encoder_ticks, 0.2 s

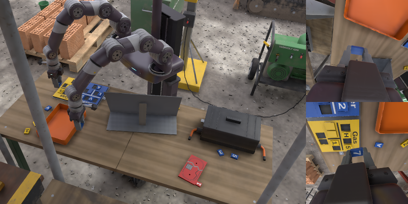R joints 5 42 23 83 0 32 -137, 499 -229 123, -1 0 -100, 74 67 -1, 37. L joints -5 48 29 57 0 46 -43, 556 141 123, -2 0 -100, -74 -67 1, 37. Torso joints 834. Base. Camera 937 1126 1270, -48 -54 -69, -77 63 5
2106,2531,2308,2989,2046,2416,488,37,1987,2595,2380,2700,2047,2572,1563,37,834,0,0,2048

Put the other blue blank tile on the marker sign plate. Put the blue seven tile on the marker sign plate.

2102,2524,2310,2995,2043,2412,495,26,1990,2582,2389,2712,2051,2560,1558,26,834,-1,-21,1997
